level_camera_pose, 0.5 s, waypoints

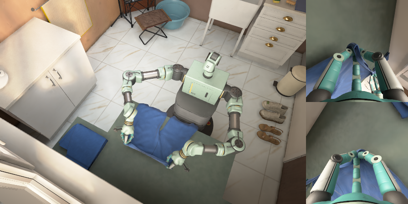R -189 1301 413, -19 80 -57, 0 58 81, 2, tips 0 -7 147, 4 8 147, -10 5 147. L 105 1301 254, -54 80 -27, -33 -50 -80, 0, tips 0 9 148, 6 -6 149, -4 -5 147. Base. Camera 2183, 0 87 49, 100 0 0
R453825353481580443500558581002t500500500i500500500m500500500 L526825314446580473467450420000t500500500i500500500m500500500 B500500500

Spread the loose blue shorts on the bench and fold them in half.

R453825354481579442500559581041t500530478i467476466m537480467 L527825314446579473467450420047t500467477i462524462m534523464 B507500499
